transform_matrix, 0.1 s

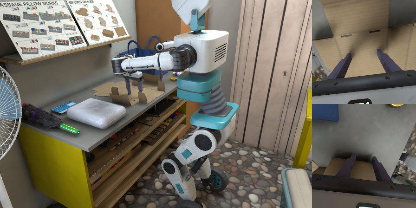R 477 -222 36, 0 13 -99, -100 -4 0, 56. L 495 25 16, 0 -10 -100, 100 3 0, 86. Base. Camera -456 1198 624, 50 -76 -42, -84 -55 -2
right matrix: 0.036 -0.999 -0.003 0.477 -0.991 -0.036 0.130 -0.222 -0.130 -0.002 -0.992 0.036; gripper: 0.056
left matrix: -0.033 0.999 0.004 0.495 0.995 0.033 -0.097 0.025 -0.097 0.001 -0.995 0.016; gripper: 0.086
base: 0.000 0.000 0.000

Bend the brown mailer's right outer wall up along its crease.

right matrix: 0.034 -0.999 -0.012 0.477 -0.970 -0.036 0.241 -0.205 -0.241 0.004 -0.971 0.056
left matrix: -0.034 0.999 0.005 0.494 0.994 0.034 -0.104 0.024 -0.104 0.001 -0.995 0.007
